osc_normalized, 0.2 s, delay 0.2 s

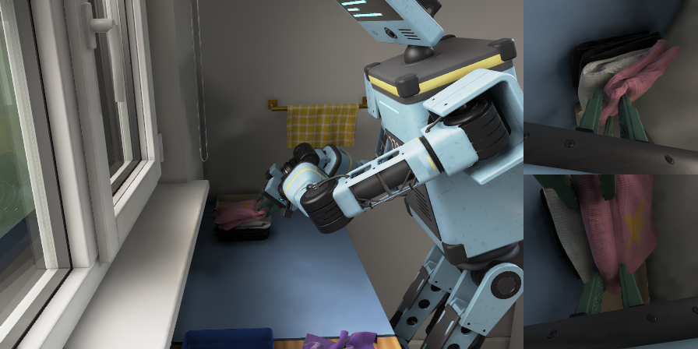R 453 -332 851, 69 -5 -73, 73 0 69, 22. L 450 -236 858, 54 -52 -66, 78 0 63, 22. Base. Camera 474 1174 1416, -1 -95 -30, -100 2 -3

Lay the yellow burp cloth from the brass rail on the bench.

[-0.116, -0.002, 0.018, 0.002, 0.065, 0.001, 0.60, -0.118, 0.011, 0.022, 0.039, 0.106, 0.021, 0.60, 0.000, 0.000, 0.000]
